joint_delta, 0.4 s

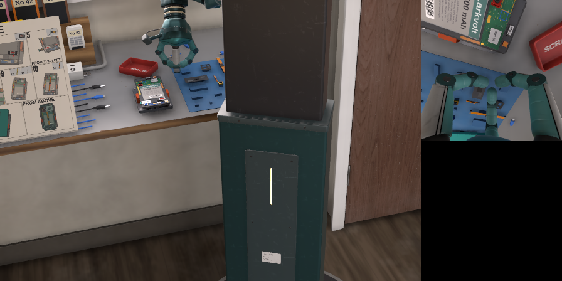R joints -53 33 51 25 -113 40, 302 367 42, 2 4 -100, 96 29 3, 13, tips 0 -15 136, 13 7 137, -13 8 137. Torso joints 821. Base. Camera -1395 -237 979, 80 24 -55, 26 -96 -5

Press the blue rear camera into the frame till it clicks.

R603309812643563866499t500501500i500500500m500501500 B500500500
